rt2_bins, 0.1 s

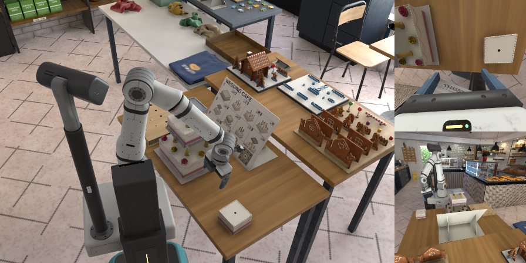R 0 -319 202, 22 8 -97, -91 -34 -24, 102. Base. Camera -964 11 1330, 73 -19 -66, -25 -97 1

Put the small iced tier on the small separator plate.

0 114 119 117 124 136 129 0 128 128 128
